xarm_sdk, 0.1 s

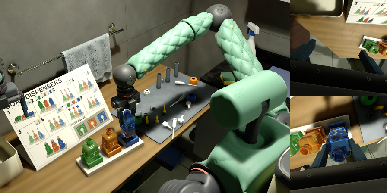R 534 135 970, 0 0 -100, 2 -100 0, 51. L 598 557 1137, 0 0 -100, 0 -100 0, 110. Camera -268 643 1776, 64 -48 -59, -60 -80 -1
right.set_servo_cartesian([533.6, 134.9, 969.6, 180.0, 0.1, 1.3])
right.set_gripper_position(395)
left.set_servo_cartesian([598.2, 557.1, 1137.4, -180.0, 0.1, 0.1])
left.set_gripper_position(850)

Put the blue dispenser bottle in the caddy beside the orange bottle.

right.set_servo_cartesian([533.4, 134.3, 964.3, 180.0, 0.1, 1.5])
right.set_gripper_position(367)
left.set_servo_cartesian([597.9, 557.4, 1137.3, -179.9, 0.1, 0.1])
